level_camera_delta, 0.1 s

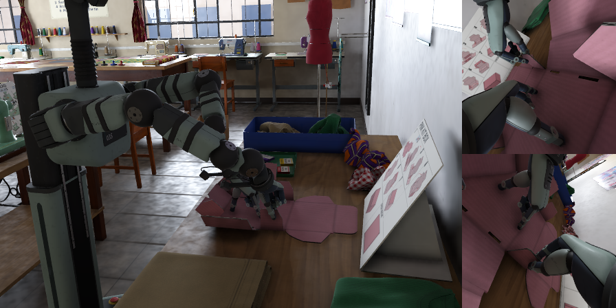R 95 527 1143, 19 98 -9, 42 0 91, 0, tips 13 33 105, 14 46 106, 5 37 63, -8 34 55. L 24 567 1248, 0 100 0, -83 0 56, 62, tips 13 11 103, 13 -89 104, 5 -36 63, -9 -34 56. Base. Camera 577, -1 29 96, 100 4 0

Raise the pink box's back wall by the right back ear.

R498498501500500500501t503525487i504476487m500500497r500500498 L499509502501500501496t502496501i500500500m500500500r500500500 B500500500
